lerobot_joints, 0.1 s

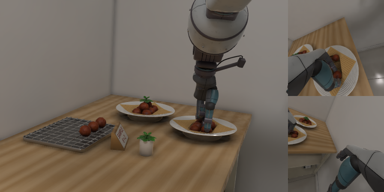R joints 34 -23 -32 136 -37 -115 4, 505 63 141, 0 0 -100, 100 0 0, 119, tips 21 -14 152, 30 130 154, 6 130 155. L joints -27 108 30 112 89 -46 5, 582 434 40, -30 18 -94, -81 48 35, 14, tips 22 -34 153, 23 -82 155, 9 -54 86. Torso joints 453. Base. Camera -319 1208 384, 84 -50 -22, -50 -86 6
{"right_j1.pos": 33.6, "right_j2.pos": -22.6, "right_j3.pos": -32.5, "right_j4.pos": 136.1, "right_j5.pos": -36.9, "right_j6.pos": -114.8, "right_j7.pos": 4.2, "right_grip.pos": 100, "right_thumb_x.pos": 21.3, "right_thumb_y.pos": -13.6, "right_thumb_z.pos": 151.9, "right_index_x.pos": 29.9, "right_index_y.pos": 129.6, "right_index_z.pos": 153.6, "right_middle_x.pos": 5.7, "right_middle_y.pos": 130.3, "right_middle_z.pos": 154.5, "left_j1.pos": -27.4, "left_j2.pos": 108.4, "left_j3.pos": 29.5, "left_j4.pos": 112.3, "left_j5.pos": 89.2, "left_j6.pos": -46.2, "left_j7.pos": 4.9, "left_grip.pos": 12, "left_thumb_x.pos": 21.6, "left_thumb_y.pos": -33.5, "left_thumb_z.pos": 152.6, "left_index_x.pos": 22.9, "left_index_y.pos": -81.8, "left_index_z.pos": 155.0, "left_middle_x.pos": 9.1, "left_middle_y.pos": -54.4, "left_middle_z.pos": 85.7, "t1.pos": 453.1, "forward.pos": 0.0, "left.pos": 0.0, "turn_left.pos": 0.0}

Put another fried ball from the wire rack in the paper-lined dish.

{"right_j1.pos": 33.6, "right_j2.pos": -22.6, "right_j3.pos": -32.4, "right_j4.pos": 136.1, "right_j5.pos": -36.9, "right_j6.pos": -114.8, "right_j7.pos": 4.2, "right_grip.pos": 100, "right_thumb_x.pos": 21.2, "right_thumb_y.pos": -13.5, "right_thumb_z.pos": 151.9, "right_index_x.pos": 30.0, "right_index_y.pos": 129.5, "right_index_z.pos": 153.6, "right_middle_x.pos": 5.7, "right_middle_y.pos": 130.2, "right_middle_z.pos": 154.5, "left_j1.pos": -27.5, "left_j2.pos": 108.4, "left_j3.pos": 29.5, "left_j4.pos": 112.2, "left_j5.pos": 89.2, "left_j6.pos": -46.0, "left_j7.pos": 5.0, "left_grip.pos": 13, "left_thumb_x.pos": 21.6, "left_thumb_y.pos": -32.6, "left_thumb_z.pos": 152.5, "left_index_x.pos": 22.9, "left_index_y.pos": -82.8, "left_index_z.pos": 155.0, "left_middle_x.pos": 9.0, "left_middle_y.pos": -54.4, "left_middle_z.pos": 85.6, "t1.pos": 453.1, "forward.pos": 0.0, "left.pos": 0.0, "turn_left.pos": 0.0}
